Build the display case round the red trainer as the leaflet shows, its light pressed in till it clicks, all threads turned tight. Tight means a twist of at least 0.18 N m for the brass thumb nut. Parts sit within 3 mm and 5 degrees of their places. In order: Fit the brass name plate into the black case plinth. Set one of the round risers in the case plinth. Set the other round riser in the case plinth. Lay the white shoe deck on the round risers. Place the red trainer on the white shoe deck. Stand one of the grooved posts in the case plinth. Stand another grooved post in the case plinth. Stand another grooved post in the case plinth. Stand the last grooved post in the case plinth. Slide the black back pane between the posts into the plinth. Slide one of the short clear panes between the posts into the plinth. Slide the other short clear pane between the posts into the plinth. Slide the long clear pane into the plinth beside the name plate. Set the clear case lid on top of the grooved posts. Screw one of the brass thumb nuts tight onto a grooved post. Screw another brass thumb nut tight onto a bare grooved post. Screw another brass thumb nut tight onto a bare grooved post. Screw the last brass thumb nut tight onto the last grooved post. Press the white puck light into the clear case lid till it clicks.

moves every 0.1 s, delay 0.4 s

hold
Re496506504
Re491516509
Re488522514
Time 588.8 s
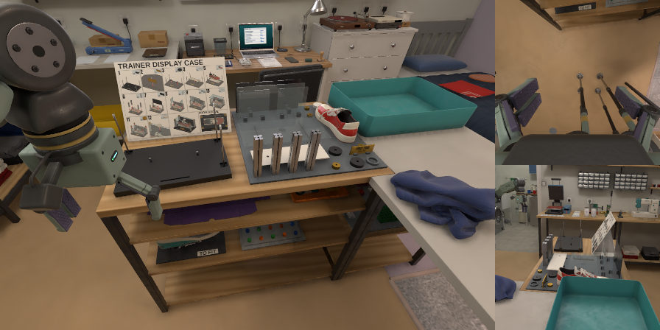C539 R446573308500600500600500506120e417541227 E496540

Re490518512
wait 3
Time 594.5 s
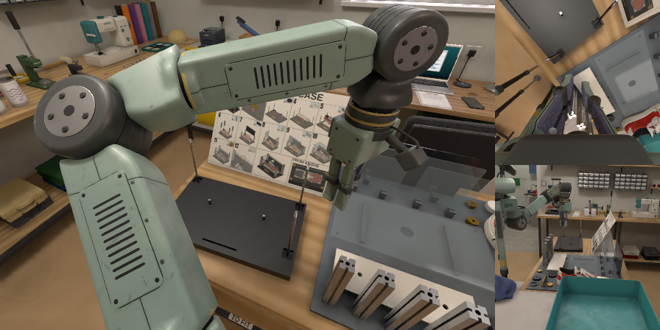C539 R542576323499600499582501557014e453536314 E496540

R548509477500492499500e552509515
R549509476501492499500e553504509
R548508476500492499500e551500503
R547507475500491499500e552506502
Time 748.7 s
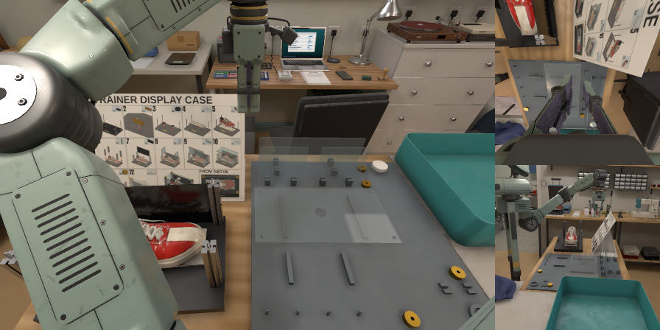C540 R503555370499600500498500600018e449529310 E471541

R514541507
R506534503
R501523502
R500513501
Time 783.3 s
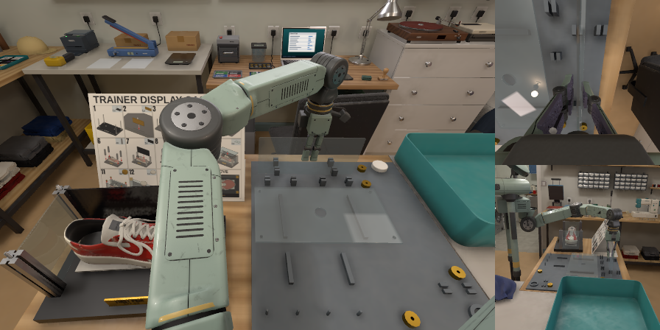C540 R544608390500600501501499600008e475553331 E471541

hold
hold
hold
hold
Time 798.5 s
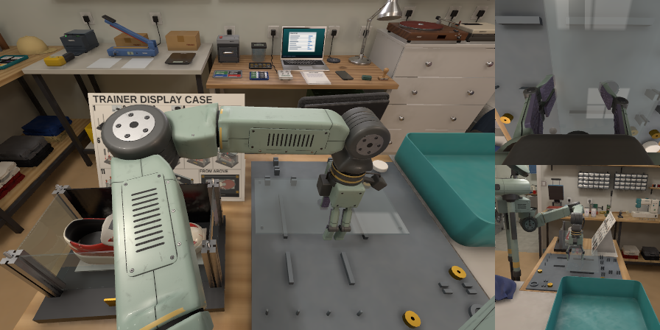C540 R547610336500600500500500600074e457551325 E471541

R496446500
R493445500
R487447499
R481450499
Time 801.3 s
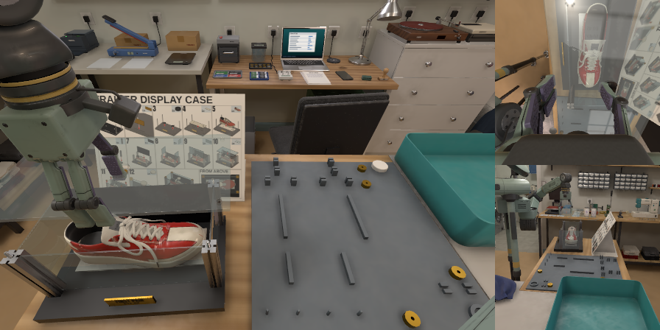C540 R447565307500600500494500600074e408541235 E471541

hold
hold
hold
hold
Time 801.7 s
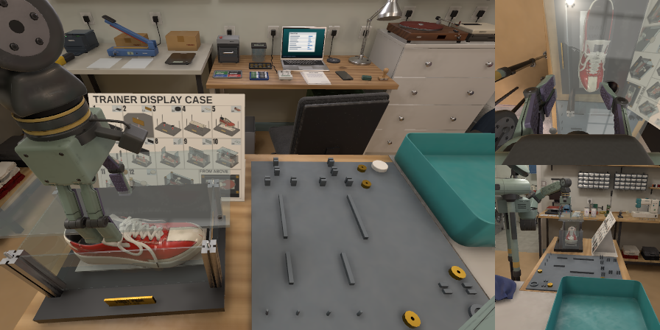C540 R447569307500600500494500600074e407543233 E471541

hold
R495505500e503497491
R489512500e505495483
R485518500501499500500e502502484
R486520499
R491520500
R497518500
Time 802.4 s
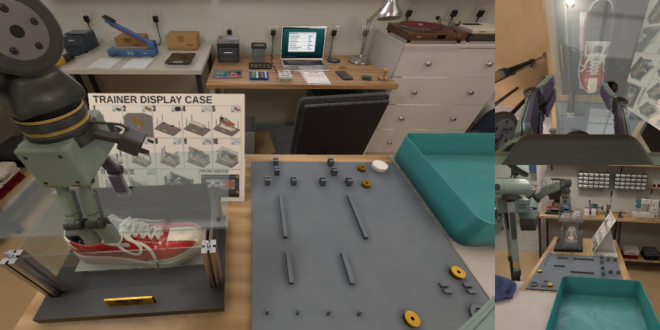C541 R445571307500600499494501600074e407543232 E471541

R500514500
R500508500
R500503500
hold
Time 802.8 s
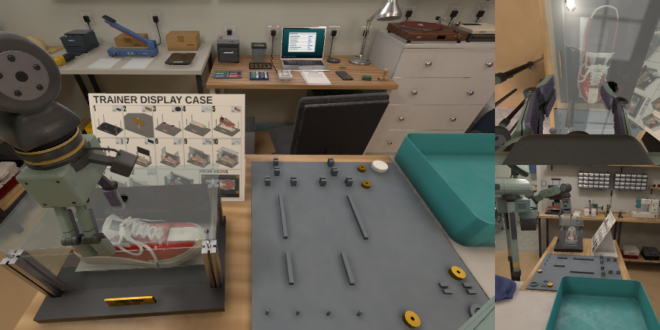C540 R441580307500600500494500600074e407546227 E471541

hold
hold
hold
R501499499
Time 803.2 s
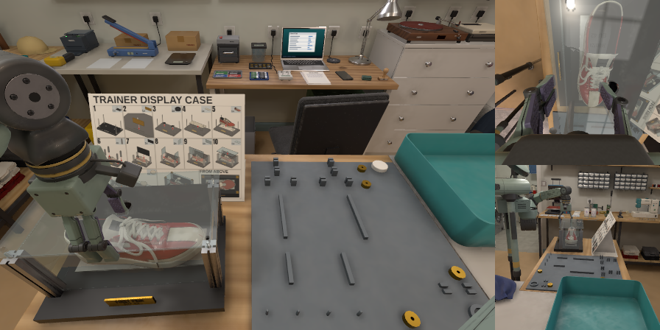C540 R440584307500600500494500600074e406549227 E471541

R501501499
R500502500
R500502500
R500502500
hold
R500500500
hold
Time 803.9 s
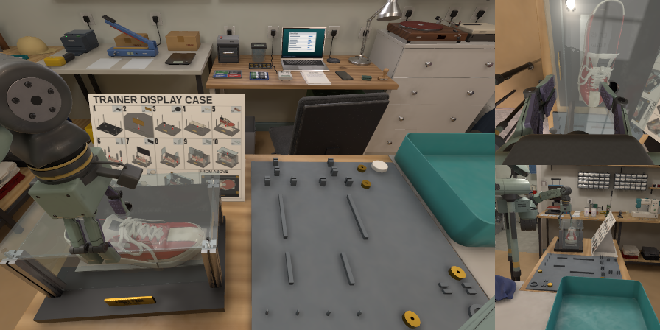C540 R441585306500600500494500600074e406549227 E471541

hold
R500500500
R501501500
R501502500
R500503500
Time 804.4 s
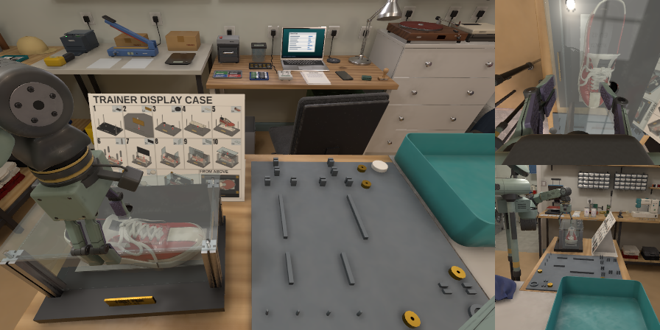C540 R441586306500600500494500600074e406550227 E471541

R500503500
R500503500
R501502500
hold
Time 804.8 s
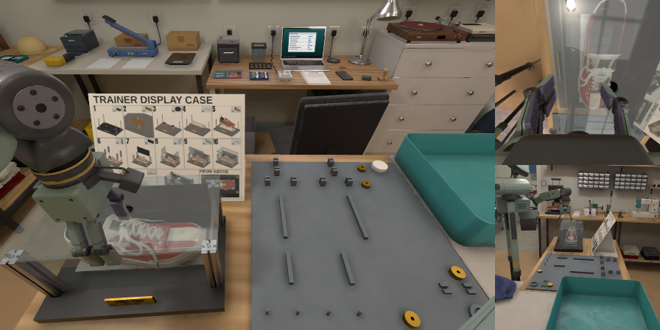C540 R441587306500600500494500600074e406550227 E471541

hold
R500500500500500500514
hold
hold
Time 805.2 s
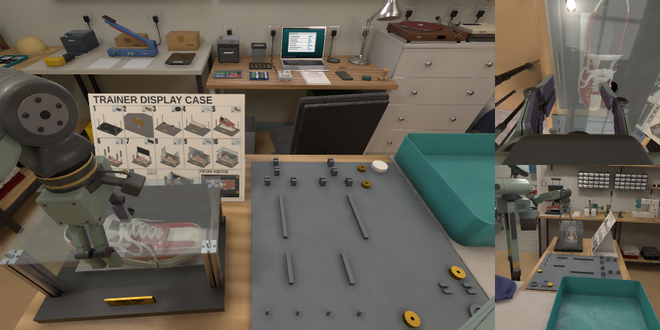C540 R441589306500600500494500600074e406551226 E471541

hold
R500500500
hold
R500498500
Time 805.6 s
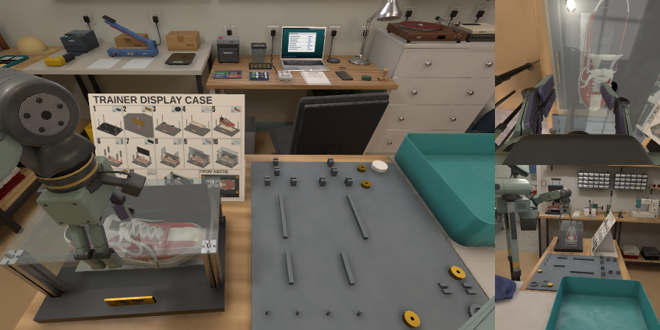C540 R441589306500600500494500600081e405551227 E471541

R500488500
R503478502500499500460
R516477510500494500460
R531483520500490500460e508469526
R542491525500486500460e510467534
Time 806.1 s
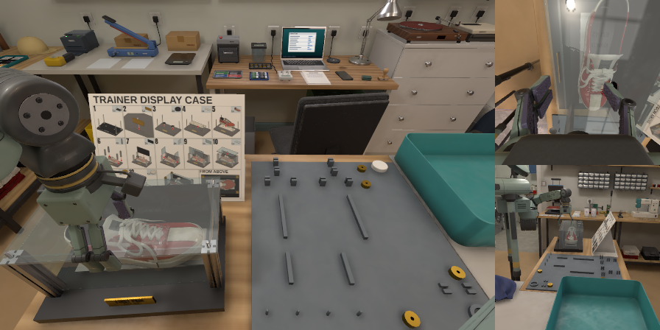C540 R441588306500600500494500600088e406550227 E471541

R548497526500484499463e505481546
R551500524500482499500e502494555
R551501522500482499500e504498556
R553500518500482500500e507500557
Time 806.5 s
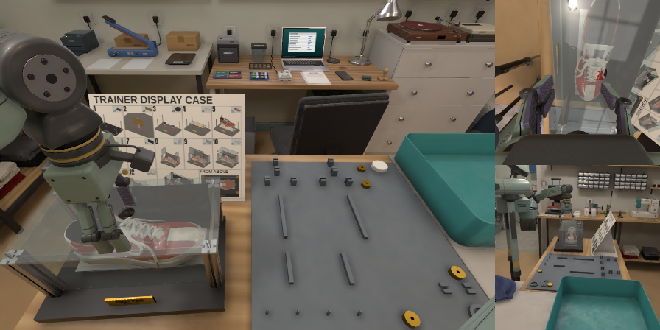C540 R447580311500600500486500599077e408542233 E471541

R555500514501481500500e510504560
R555500510501480499500e515502555
R554500507500480499500e519501553
R553500503500481499500e522504552
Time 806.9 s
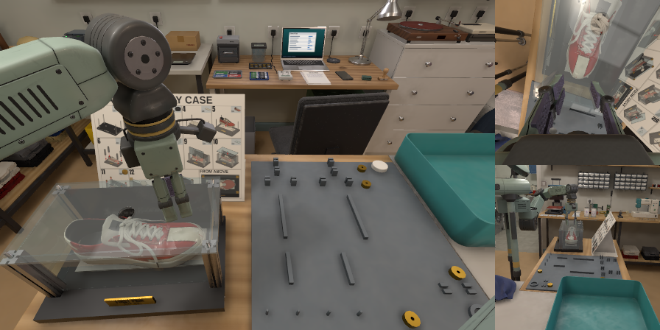C540 R470579322500600499459501591040e411536260 E471541

R553501499500481499500e526505551
R552501494500480500500e529502545
R552500491500480500500e533503544
R553500487500480499500e536500540
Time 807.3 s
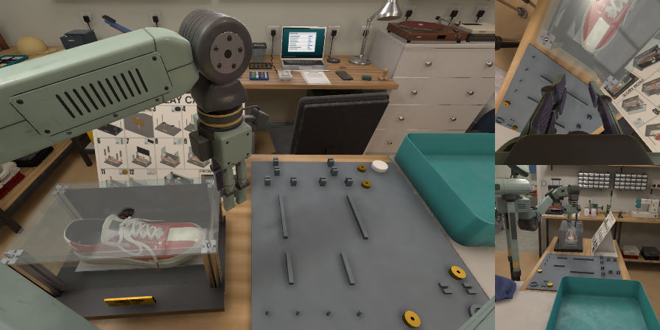C540 R491579326500600500437500578040e417536278 E471541

R551500484500481499500e538501537
R551500480500481499500e542502536
R551500477500480499500e545501533
R548500475500481500500e546497526
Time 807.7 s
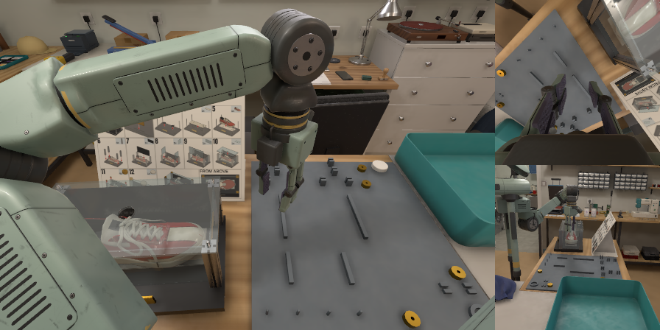C540 R516579323499600500416499554040e433536303 E471541

R547500472500482500500e549499524
R547500469500482499500e553504524
R545501468500482499500e553505520
R545507467500482499500e555504515
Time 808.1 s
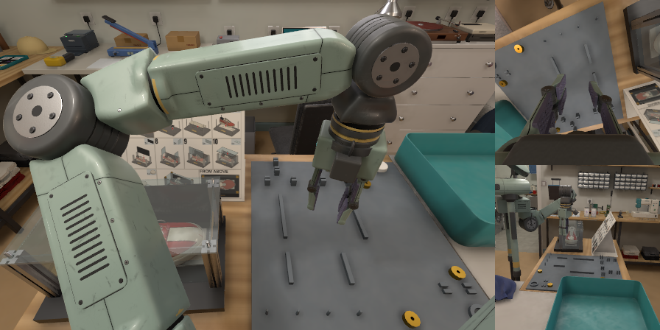C541 R538579314500600500404500528040e452536316 E471541

R542514468500483499500e553508512
R537525471499485499500e547511510
R531536476499487500500e542522512
R523546482500491500500e532526511
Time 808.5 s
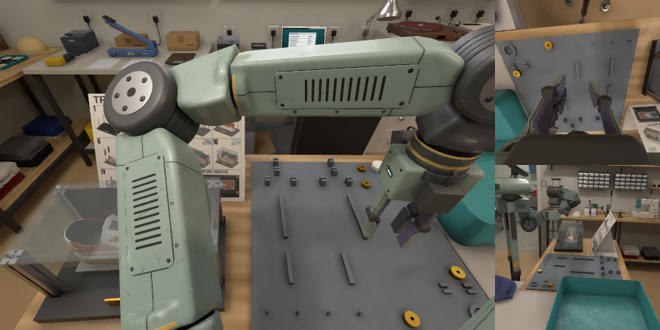C540 R558579301499600501400499503040e476537325 E471541

R516552488500494499500e521524508
R509548493500496499500e510518506
R504541497e506516505
R501529499
